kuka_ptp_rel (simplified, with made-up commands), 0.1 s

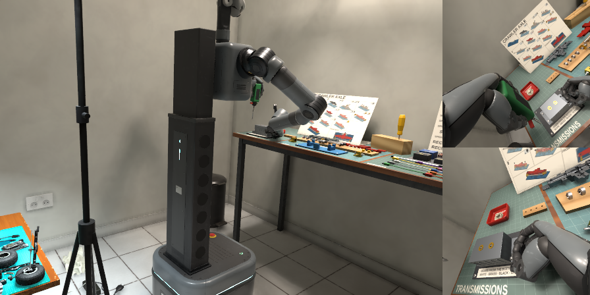R joints 35 45 -77 106 3 -29 143, 500 65 825, -3 87 -49, 91 -17 -37, 0, tips 17 37 107, 24 49 108, 6 44 65, -13 42 58. L joints 71 93 -64 123 -105 58 -134, 498 185 1040, 1 1 -100, -99 17 -1, 36, tips 17 -18 123, 26 -70 124, 6 -70 125, -16 -87 121. Torso joints 660. Base. Camera -980 -1182 1135, 65 73 -21, 75 -66 5

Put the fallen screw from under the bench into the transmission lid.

R: PTP_REL {A1 0.58, A2 0.09, A3 -0.36, A4 0.72, A5 0.20, A6 -1.85, A7 -0.70}
L: PTP_REL {A1 0.00, A2 0.06, A3 0.01, A4 0.04, A5 0.03, A6 -0.02, A7 -0.01}
L: GRIP(20.2)
